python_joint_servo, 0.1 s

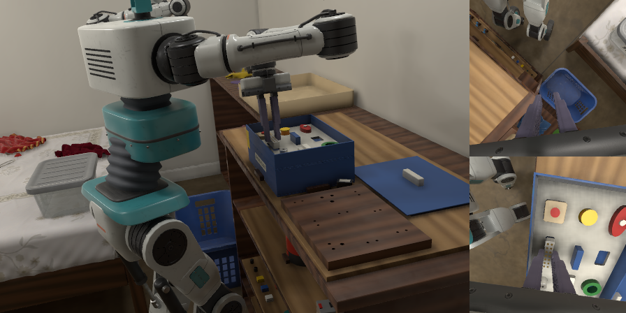R joints 97 47 -97 133 -84 97 20, 295 -208 123, -9 -19 -98, 90 -43 0, 17. L joints 118 70 -103 118 105 -98 75, 375 319 215, 0 0 -100, -46 89 0, 25. Torso joints 350. Base. Camera -472 -1097 510, 54 76 -35, 79 -61 -10
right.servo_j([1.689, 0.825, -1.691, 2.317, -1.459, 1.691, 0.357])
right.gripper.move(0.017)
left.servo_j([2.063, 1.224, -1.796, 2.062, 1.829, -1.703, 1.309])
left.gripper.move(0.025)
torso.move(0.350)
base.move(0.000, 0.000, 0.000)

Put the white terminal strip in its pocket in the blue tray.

right.servo_j([1.684, 0.824, -1.694, 2.318, -1.466, 1.689, 0.354])
right.gripper.move(0.000)
